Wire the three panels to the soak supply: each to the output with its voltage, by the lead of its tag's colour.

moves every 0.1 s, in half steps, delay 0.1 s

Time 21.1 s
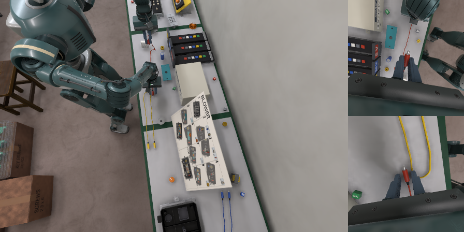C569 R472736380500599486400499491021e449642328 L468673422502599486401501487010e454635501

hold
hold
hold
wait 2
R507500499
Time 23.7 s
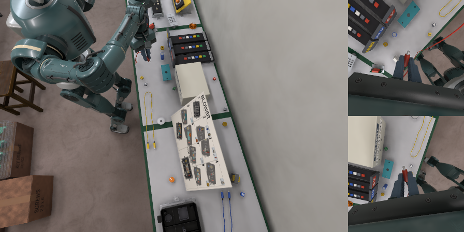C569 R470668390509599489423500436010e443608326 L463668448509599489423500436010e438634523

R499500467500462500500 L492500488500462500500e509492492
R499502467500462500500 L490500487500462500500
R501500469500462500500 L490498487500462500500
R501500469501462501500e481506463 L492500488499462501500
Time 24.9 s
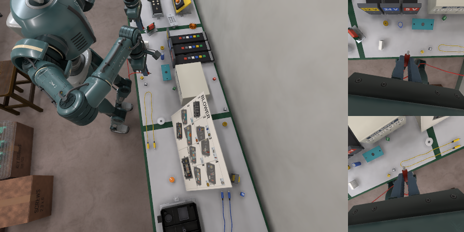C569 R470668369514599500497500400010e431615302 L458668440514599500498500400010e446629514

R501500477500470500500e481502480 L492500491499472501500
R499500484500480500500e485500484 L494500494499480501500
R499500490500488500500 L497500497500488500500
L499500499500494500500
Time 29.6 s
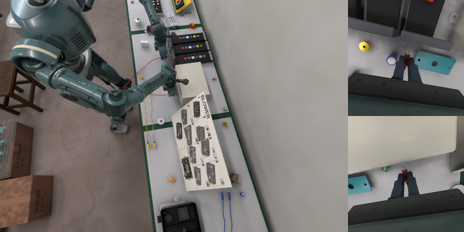C569 R503726373514599502518500402010e446647322 L488724442514599503518500402010e450654505

R505508517 L512514486
R508504512 L513510493
R513502507 L516504499
R515500505 L516500502
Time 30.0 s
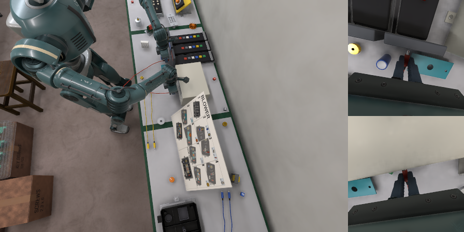C569 R504728377514599502518500402010e448648326 L491728438514599503518500402010e451656501

R517500503 L516498502
R516500502 L517498503
R523500503500500497500e504496513 L520500503
R531502504502500493500e505498517 L524502505500500497500e506494494
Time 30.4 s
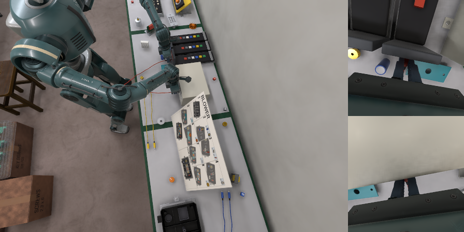C569 R507728378512599502518500402010e448649329 L495728438514599503518500402010e452656500

R539502507 L531500506500500494500
R548502507503500489500 L532500505500500494500
R549502508 L530500505500500494500
R537504507 L531500506
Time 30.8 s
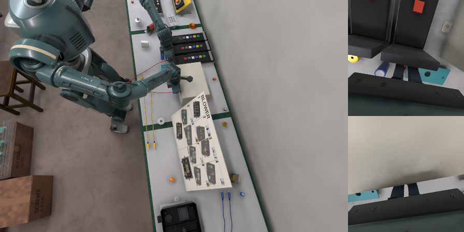C569 R509728378512599502518500402011e449649331 L497728438514599503518500402010e452656499

hold
hold
R532504505 L528500506
R527504505 L523500503
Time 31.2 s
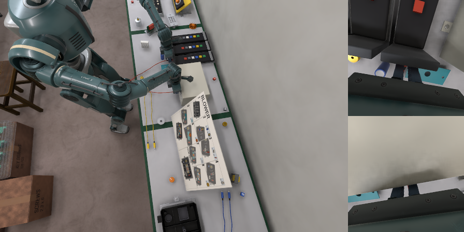C569 R509728378511599502518500402011e450649332 L497728438513599503518500402010e453656498

R517502503503498492500 L514500503500500494500
R507502502503498494500 L506500500500500497500
R501500501502500496500 L500500500499500499500
R497500500501500499500 L497498500
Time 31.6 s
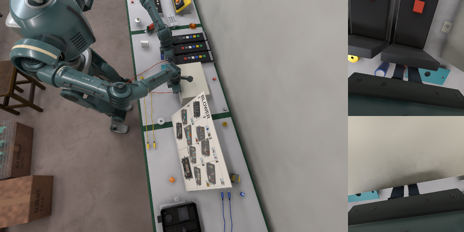C569 R509728378513599502518500402011e449649330 L497728438514599503518500402010e452656499

R497500500 L496498498500500500500
hold
hold
R497500500500500500517 L497500500500500500517
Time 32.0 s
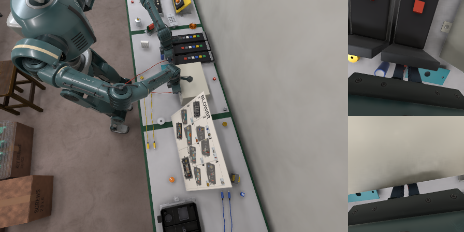C569 R509728378514599503518500402011e449649329 L497728438514599502518500402010e452656500

hold
R497500500
hold
hold
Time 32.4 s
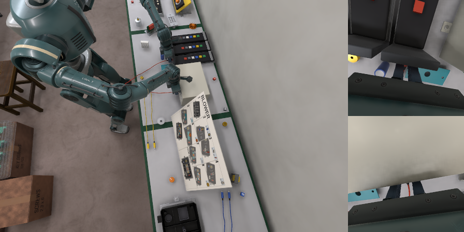C569 R508728378514599503518501402028e449649329 L497728438514599502518500402010e452656500

hold
hold
L500500500
hold
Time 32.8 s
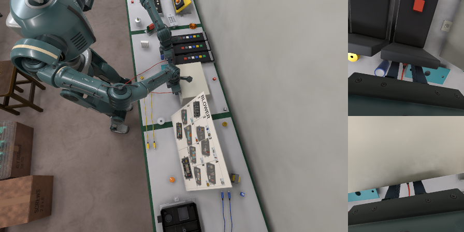C569 R508728378514599503518500402028e449649329 L496728438514599502518500402027e452656500

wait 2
R503500500 L501500501
L503498500
R500496500 L501496501
R497486500 L497486500
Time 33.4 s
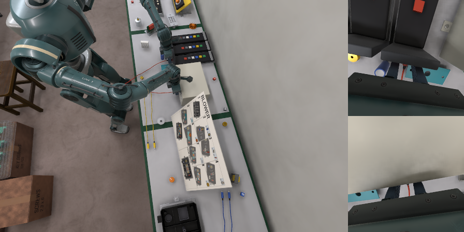C569 R509728378514599503518500402028e449649329 L496728438514599502518500402027e452656499

R493470498 L493470498
R480456494500504500500 L486456500500506500500
R464448488499512501500e491460464 L476448501500514500500
R445446480499522501500e484456451 L466446505500522500500
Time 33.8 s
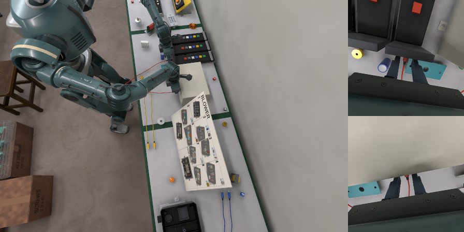C569 R507722378514599503517501401028e448645326 L495722438514599502517500401027e452653501

R430450476500532500500e476460443 L457450507500530500500e488470534
R420454471499538501500e472466441 L454452510501536501500
R417450471500538503500e469464444 L452450510501538501500e490476518
R414452471501538501500 L450452511500538503500e478480538
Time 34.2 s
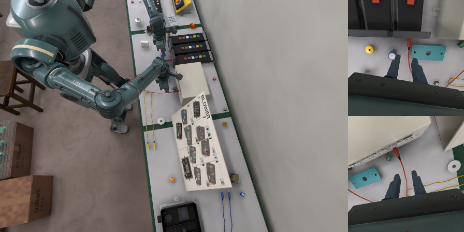C569 R495712374514599500499500400028e443637315 L488712440515599500499500400027e449646508

R416454470499540501500 L450454511499538501500e476480536
R417452471499540501500 L453452509500538500500e479474531
R419454472500538503500 L454456510500536500500
R434462477500530503500 L462462509500530500500
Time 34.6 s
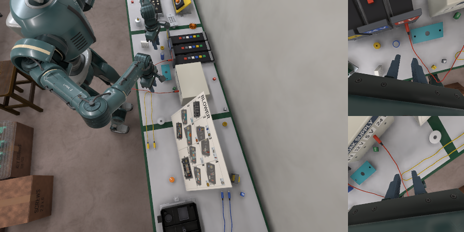C569 R477702368514599496470500404028e436630304 L477702442514599496470500405027e445642516

R455474485499522501500 L473474506500522500500
R475486491499512501500 L486486502501512501500
R490494496
hold
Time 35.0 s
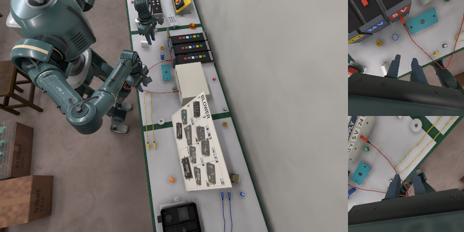C569 R464694364513599493451500413028e431627299 L469694444513599493451500413027e442639519

L500500500500500500500
R500500500500502500500
hold
hold
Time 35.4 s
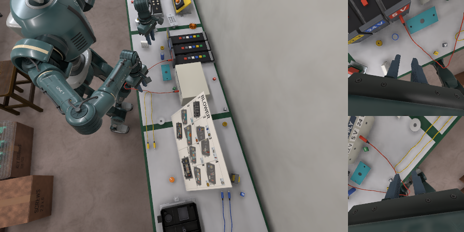C569 R463694364512599493451500413028e430627299 L469694444512599493451500413027e442639519

B500499500
B500496500
B501491500
B502487500
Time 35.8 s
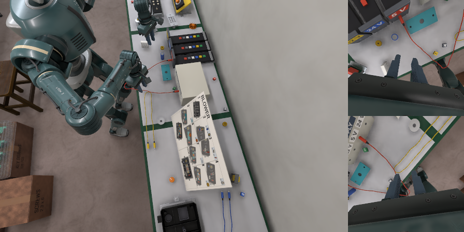C569 R463694363512599493451500413028e430627298 L469694443512599493451500413027e442639519

R501502499 B502483500
B502479500
B503475500
B504472500
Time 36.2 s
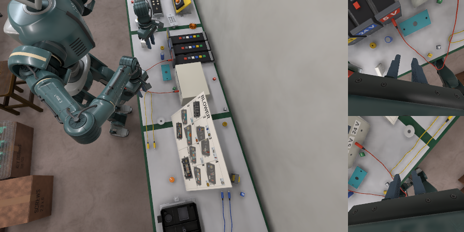C569 R464694356512599493451500413028e431627291 L469694436512599493451500413027e442639512

B504469500
B504467500
B504465500
B504464499
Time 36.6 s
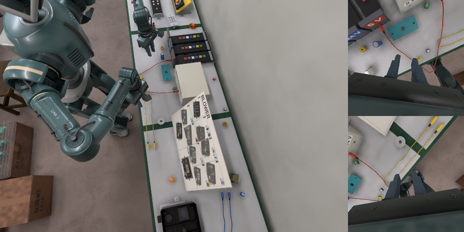C569 R465694341512599493451500413028e432627278 L470694421512599493451500413027e443639498

B504463499
B504463500
B505462500
B505463500
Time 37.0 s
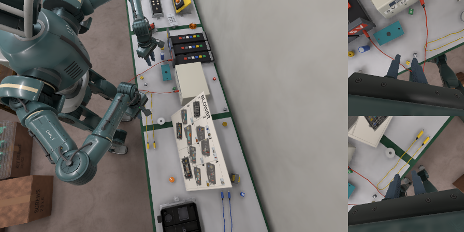C569 R465694325512599493450500413028e432627261 L471694404512599493451500413027e444639482

B504464500
B504466500
L499500501 B504468500
B503471500
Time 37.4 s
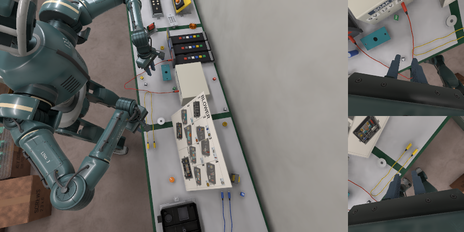C569 R466694309512599493450500413028e433627246 L472694389512599493451500413027e445639466

B503474500
B503477500
B502481500
B502485500
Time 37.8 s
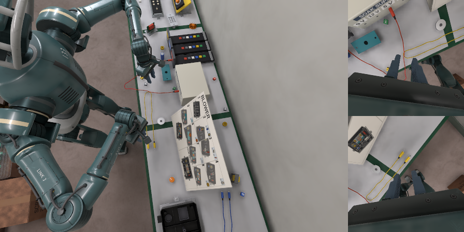C569 R466694298512599493450500413028e433627234 L472694378512599493451500413027e445639454

B501489500
B501493500
hold
hold
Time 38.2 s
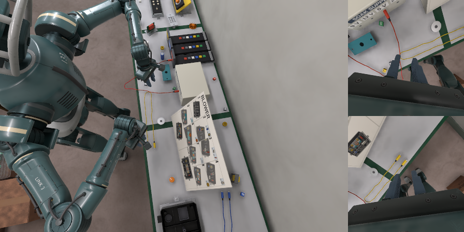C569 R467694293512599493450500413028e433627229 L472694373512599493451500413027e445639449

hold
R500502500500504500500 L500500500500502500500
R500506500500508500500 L501500499500504500500
R500510503500516500500 L504500499500506500500
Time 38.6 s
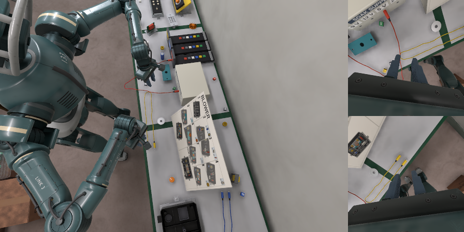C569 R467694294512599493449500414028e434627229 L472694374512599493450500413027e445639449

R500512506500524500500 L507500499500508500500
R500516506500528500500 L510500499500510500500
R500520506499532501500 L511500497500512500500
R500520506499534501500 L511500497500514500500
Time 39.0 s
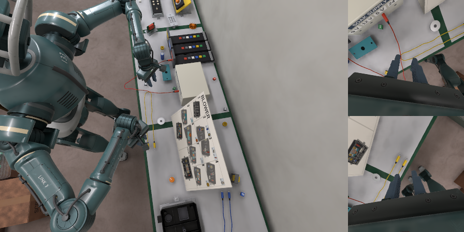C569 R467698295511599491434500425028e435629230 L474694373512599492444500417027e446639449

R501520507500534500500 L509500497500514500500
R500520508500534500500 L509500497500512500500
R500520506500536500500 L511500497500512500500
R500520506500536500500e511506514 L511500497500514500500
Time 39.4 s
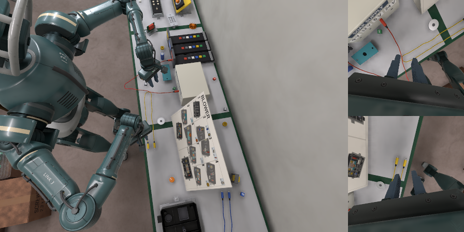C569 R467702296507599488417500445028e438631233 L476694373511599491436500423027e446639448

R500520508500534500500 L510500499500514500500
R500520508500532500500 L510500499500512500500
R498524507500530500500 L509500497500510500500
R500534506500528500500 L506500497500508500500
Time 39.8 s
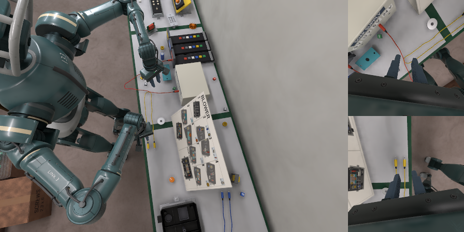C569 R467706298504599487405500467028e441633236 L478694372510599490429500429027e447640448

R503544506500524500500 L506500500500506500500
R503548506500518500500 L503500500500504500500
R501548504500514500500
R500536503500508500500 L500500500
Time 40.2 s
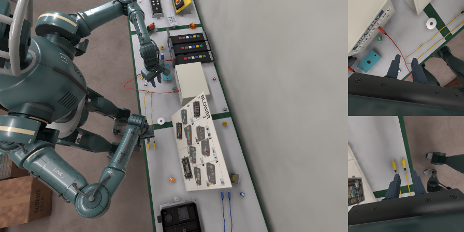C569 R467716299502599486401500484028e443639239 L479694372509599490426500432027e447640447

R501522501500504500500
R501510501
R500504500
hold
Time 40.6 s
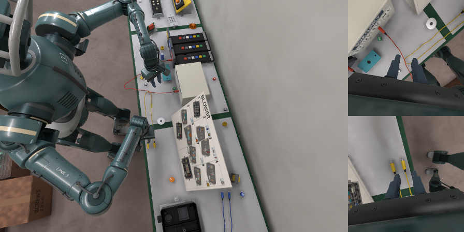C569 R467720299502599486401500487028e443642240 L479694372509599490426500432027e447640447

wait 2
R501506499
R503516497
R506528494500502500500e501510504
R509538492e500514503
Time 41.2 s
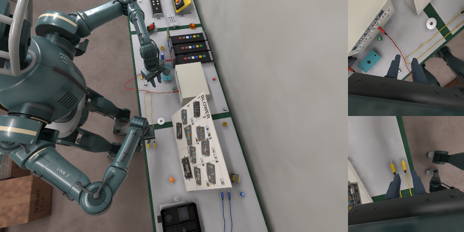C569 R467722299501599486401500487028e443643240 L479694372509599490426500432027e447640447

R507540490e499516501
R504542490e499518501
R506536494
R502530496
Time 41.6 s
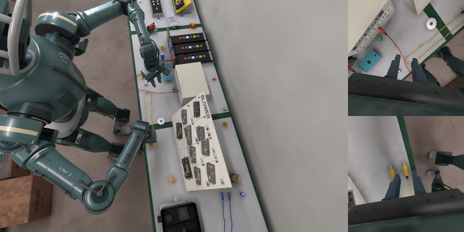C569 R469731297501599486401500488028e443646241 L479694372509599490426500432027e447639447

R501524499
R500518500
R499512499
R501508499
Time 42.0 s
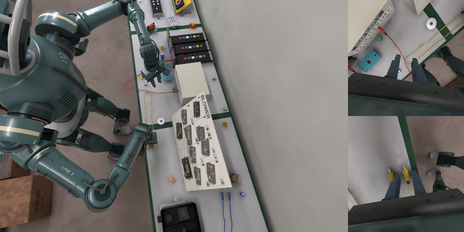C569 R469736296501599486401500487028e443650241 L479694372509599490426500432027e447639447

hold
hold
R500502500501500499473
hold
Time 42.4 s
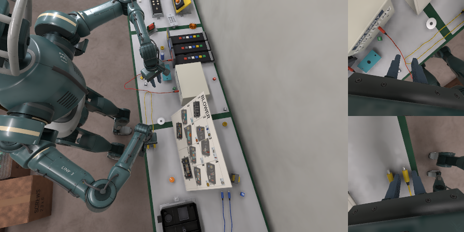C569 R469737296501599486401500487027e443650241 L479694372509599490426500432027e447639447

hold
hold
hold
hold
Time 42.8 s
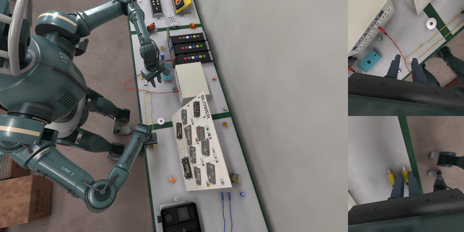C569 R469737296502599487401501487011e443650241 L479694372509599490426500432027e447639447

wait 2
R500494500
R500484500
R502466496 L500500494500502500500
R502454490500498500500 L500502486500504500500
